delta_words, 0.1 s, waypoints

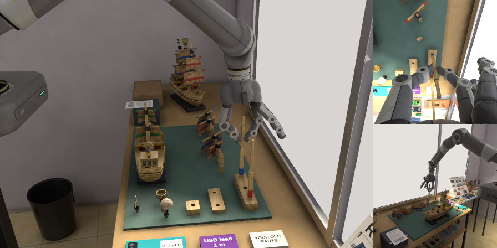R 146 490 936, 8 100 1, 99 -9 9, 2, tips 0 -14 175, 30 106 171, 0 11 177, -30 105 171. Base. Camera 668, -1 43 90, 100 3 0

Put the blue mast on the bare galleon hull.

R up 10 close 2t500519491i500494503m500470484r500491504 B501500500
